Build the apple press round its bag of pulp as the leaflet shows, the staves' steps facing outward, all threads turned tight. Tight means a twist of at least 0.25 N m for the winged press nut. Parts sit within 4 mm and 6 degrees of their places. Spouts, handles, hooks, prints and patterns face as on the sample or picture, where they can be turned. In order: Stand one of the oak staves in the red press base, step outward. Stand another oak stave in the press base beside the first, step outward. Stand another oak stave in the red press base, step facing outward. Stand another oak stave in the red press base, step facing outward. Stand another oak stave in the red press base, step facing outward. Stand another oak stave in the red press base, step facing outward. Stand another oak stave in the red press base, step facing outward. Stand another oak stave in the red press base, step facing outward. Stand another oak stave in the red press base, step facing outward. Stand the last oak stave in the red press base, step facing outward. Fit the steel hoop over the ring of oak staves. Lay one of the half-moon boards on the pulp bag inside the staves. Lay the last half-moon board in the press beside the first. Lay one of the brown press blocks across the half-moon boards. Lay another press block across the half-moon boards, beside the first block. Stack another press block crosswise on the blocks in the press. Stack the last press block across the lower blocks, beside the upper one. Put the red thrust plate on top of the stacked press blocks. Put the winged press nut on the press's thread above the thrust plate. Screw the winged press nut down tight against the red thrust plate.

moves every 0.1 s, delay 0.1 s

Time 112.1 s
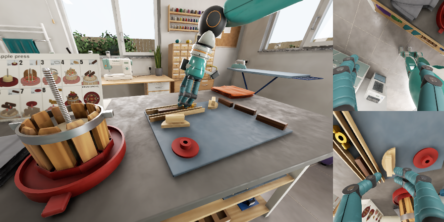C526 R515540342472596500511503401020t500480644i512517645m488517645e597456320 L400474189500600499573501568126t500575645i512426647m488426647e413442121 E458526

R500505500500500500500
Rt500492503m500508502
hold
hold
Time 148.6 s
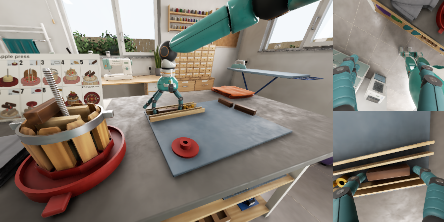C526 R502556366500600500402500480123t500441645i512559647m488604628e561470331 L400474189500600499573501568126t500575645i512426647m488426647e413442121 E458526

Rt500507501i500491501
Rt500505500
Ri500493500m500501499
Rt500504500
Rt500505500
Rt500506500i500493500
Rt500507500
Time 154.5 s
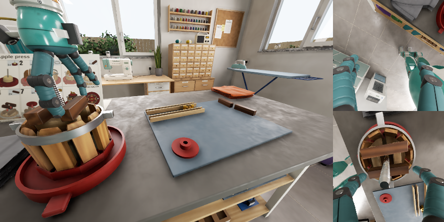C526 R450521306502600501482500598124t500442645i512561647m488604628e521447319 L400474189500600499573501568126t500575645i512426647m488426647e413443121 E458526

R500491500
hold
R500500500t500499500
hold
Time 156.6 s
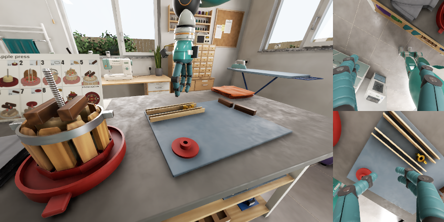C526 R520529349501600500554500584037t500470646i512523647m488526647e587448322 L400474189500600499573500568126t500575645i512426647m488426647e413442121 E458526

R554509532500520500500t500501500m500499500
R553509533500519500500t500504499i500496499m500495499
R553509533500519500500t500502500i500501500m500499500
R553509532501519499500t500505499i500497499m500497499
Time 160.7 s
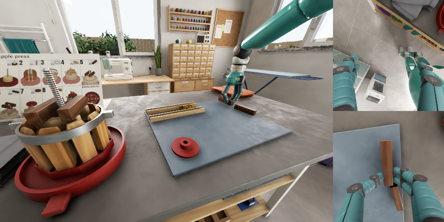C526 R584551388500600500596500529014t500483645i512515647m488515647e595460321 L400474189500600499573501568126t500575645i512426647m488426647e413442121 E458526

R466471481500493500500e509476490
R454475475500488500500
R449480472500484500500
R448483472500482500500
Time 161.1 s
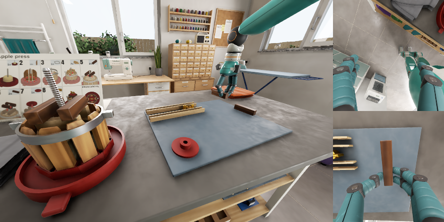C526 R566540378500600501589499545014t500483645i512515647m488515647e599452318 L400474189500600499573501568126t500575645i512426647m488426647e413442121 E458526

R448486472499481500500
R446486472499481501500
R446486472499481501500
R447486472500480500500e482494508
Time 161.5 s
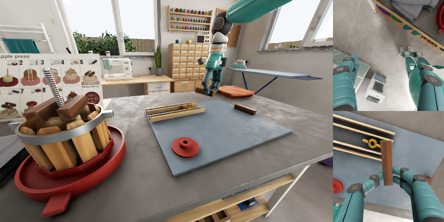C526 R543534366500600500573500568014t500483645i512515647m488515647e596450319 L400474189500600499573501568126t500575645i512426647m488426647e413442121 E458526

R447486471500480500500e478493509
R447485471500481500500e474493510
R447486471499481500500
R447486472499480500500
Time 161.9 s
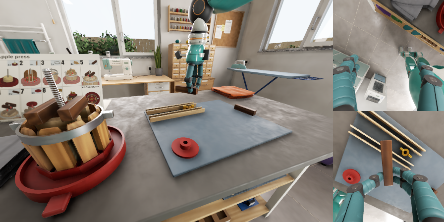C526 R520528353500600500550500586014t500483645i512515647m488515647e584447323 L400474189500600499573501568126t500575645i512426647m488426647e413442121 E458526

R447485472500480500500
R447486471500481501500
R447486471499481501500e459493506
R447486471499480500500
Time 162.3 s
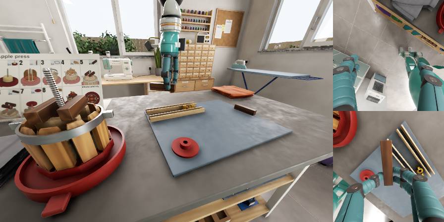C526 R497522341500600500523500597014t500483645i512515647m488515647e568445327 L400474189500600499573501568126t500575645i512426647m488426647e413442121 E458526

R448486472500481500500
R447486471500481500500
R447485472500481501500e451495495
R447486471500481501500e450495491
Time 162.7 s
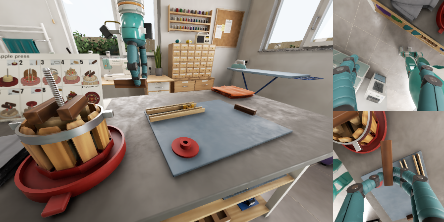C526 R475516328500600500494500600014t500483645i512515647m488515647e548443326 L400474189500600499573501568126t500575645i512426647m488426647e413442121 E458526

R447486471500483501500e450497488
R449489472500486500500e450500486
R455493475500491500500
R463498480500495500500
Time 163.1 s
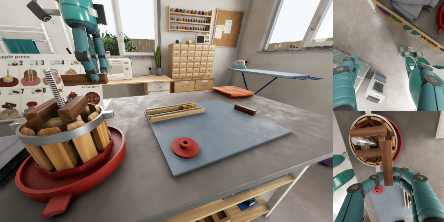C526 R453511317501600500474500596014t500483645i512515647m488515647e527443320 L400474189500600499573501568126t500575645i512426647m488426647e413442121 E458526

R477504488
R490509495
R498507499
hold
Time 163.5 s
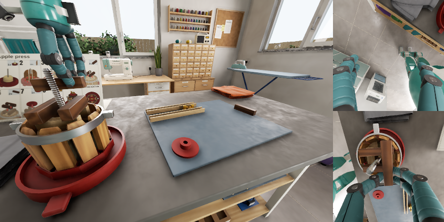C526 R447513313500600500472500596014t500483645i512515647m488515647e520445318 L400474189500600499573501568126t500575645i512426647m488426647e413442121 E458526

hold
R501505499501499501500
R502511497
R502513497501499501500
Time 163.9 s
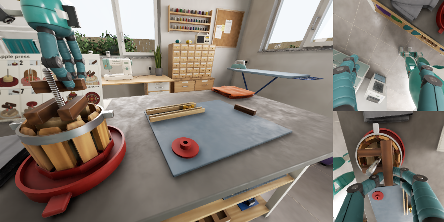C526 R447516313499600501471499596014t500483645i512515647m488515647e521446318 L400474189500600499573501568126t500575645i512426647m488426647e413442121 E458526

R501512499
R500507500
hold
hold
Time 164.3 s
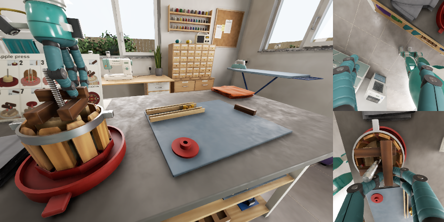C526 R447519312499600501471498596014t500483645i512515647m488515647e521447319 L400474189500600499573501568126t500575645i512426647m488426647e413442121 E458526

hold
Rt500508497i500493497m500493497
Rt500500501i500499500m500499500
Rt500498500i500502500m500502500
Rt500497500i500503500m500503500
R500501500t500497499i500504500m500504500
Rt500495500i500507500m500506500
Rt500497500i500505500
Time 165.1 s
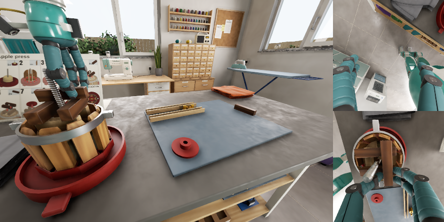C526 R447519312499600501471499596022t500479646i512518647m488518647e521448319 L400474189500600499573501568126t500575645i512426647m488426647e413442121 E458526

hold
hold
hold
R500497500
R500491500
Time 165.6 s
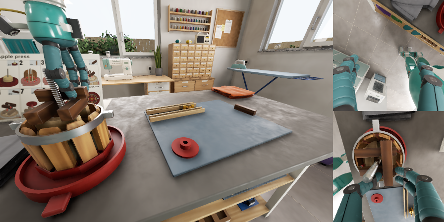C526 R447519312499600501471499596028t500477646i512522647m488522647e521447319 L400474189500600499573501568126t500575645i512426647m488426647e413442121 E458526

R502484500
R505479501e506487498
R514482505500499500500e515487503
R529491511500497500500e528491510
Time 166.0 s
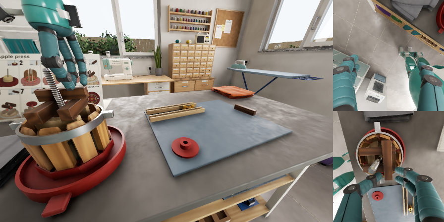C526 R449512313498600501470498595028t500477646i512522647m488522647e524443319 L400474189500600499573501568126t500575645i512426647m488426647e413443121 E458526

R543503516500493499500e541498515
R551506519500488500500e550500515
R555510520500484500500e554503514
R556513520500481499500e554506511
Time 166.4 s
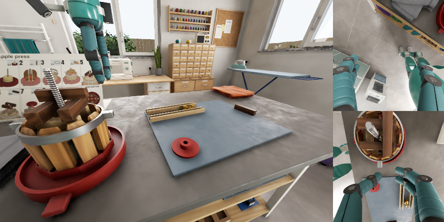C526 R467512320498600501458498591028t500477646i512522647m488522647e545443325 L400474189500600499573500568126t500575645i512426647m488426647e413443121 E458526

R556513520500479499500e554507506
R555510520500478499500e555505501
R556512519500478499500e553505497
R556514520500478499500
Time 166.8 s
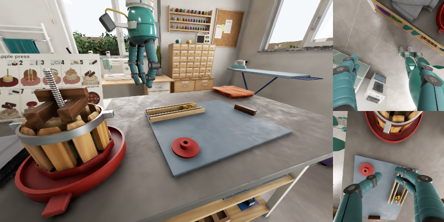C526 R492518328498600501432498573028t500477646i512522647m488522647e568445327 L400474189500600499573500568126t500575645i512426647m488426647e413443121 E458526

R555512520500478499500
R555512520500478499500
R556512520500478499500
R556512520500478499500
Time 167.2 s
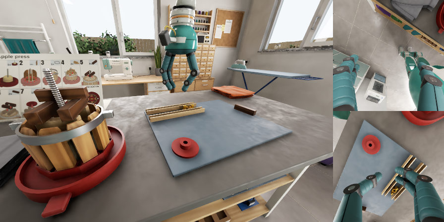C526 R516523337499600500412499548028t500477646i512522647m488522647e590448321 L400474189500600499573500568126t500575645i512426647m488426647e413442121 E458526

R556512520500478499500
R556512520501478499500
R556512520501478499500
R555512519500478500500
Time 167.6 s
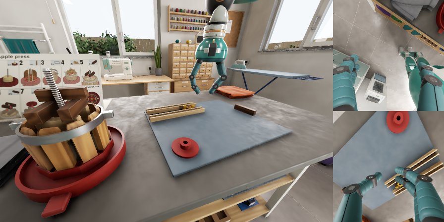C526 R540528345499600500401499517028t500477646i512522647m488522647e606449312 L400474189500600499573500568126t500575645i512426647m488426647e413442121 E458526

R555512519500477500500
R556512520501477499500
R556512520501478499500
R556512520500478499500
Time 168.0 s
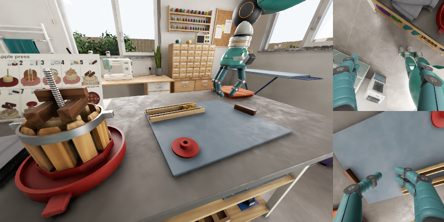C526 R564533354499600500401499484029t500477646i512522647m488522647e614448304 L400474189500600499573500568126t500575645i512426647m488426647e413442121 E458526

R556512520500479499500
R555513519500481499500
R551515518501486500500
R544516516501491500500
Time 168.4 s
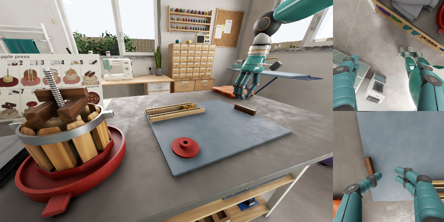C526 R588539362500600500410500457029t500477646i512522647m488522647e616448302 L400474189500600499573500568126t500575645i512426647m488426647e413442121 E458526

R531516511
R515515505500498499500
R505511502
hold
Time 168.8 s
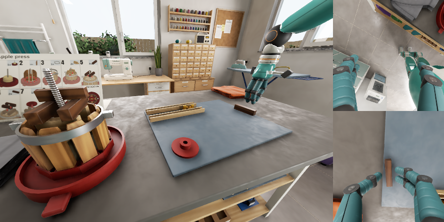C526 R599545366500600500412500452028t500477646i512522647m488522647e615449304 L400474189500600499573501568126t500575645i512426647m488426647e413442121 E458526

hold
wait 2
R499500500
hold
R499500500
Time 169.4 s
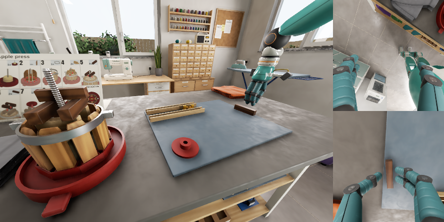C526 R599546366500600500412500452028t500477646i512522647m488522647e615449304 L400474189500600499573501568126t500575645i512426647m488426647e413442121 E458526

hold
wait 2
R499505500t500499500
R498511499
R499518499
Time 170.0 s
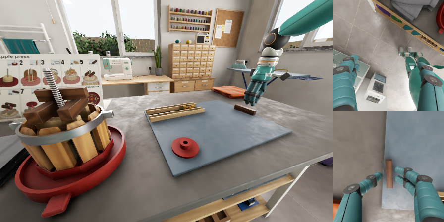C526 R598547366500600500412500452029t500476646i512522647m488522647e614450305 L400474189500600499573501568126t500575645i512426647m488426647e413443121 E458526

R500522500
R500520500
R500514500
R500507500
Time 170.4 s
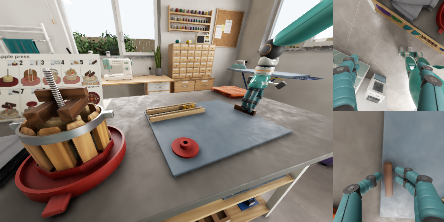C526 R598556366500600500412500452029t500476646i512522647m488522647e612452308 L400474189500600499573501568126t500575645i512426647m488426647e413442121 E458526

R500502500
hold
hold
Rt500509500i500494500m500494500
R500500500t500511500
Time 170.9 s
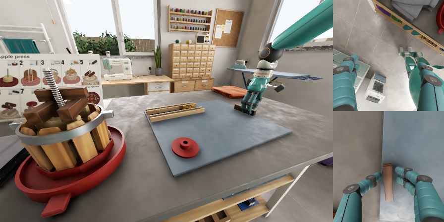C526 R598557366500600500412500452028t500477646i512522647m488522647e611453309 L400474189500600499573501568126t500575645i512426647m488426647e413442121 E458526

Rt500506500i500494500m500494500
Rt500505499i500493499m500493499
Rt500504498i500495498m500496498
Rt500511496i500492497m500492497
Rt500517492i500488495m500489495
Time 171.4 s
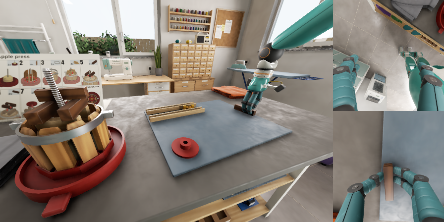C526 R598557366500600500412500452016t500483646i512517647m488516647e611453308 L400474189500600499573501568126t500575645i512426647m488426647e413442121 E458526

Rt500517492i500488495m500488495
Rt500517492i500487495m500487495
Rt500516493
hold
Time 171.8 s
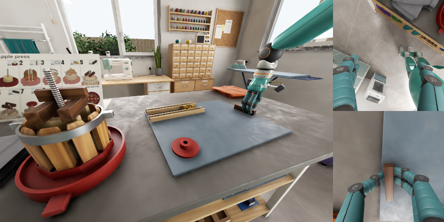C526 R598557366500600500412500452014t500485645i512516647m488516647e611453309 L400474189500600499573501568126t500575645i512426647m488426647e413442121 E458526

hold
R500494500
R500486500
R498473499
R495461497
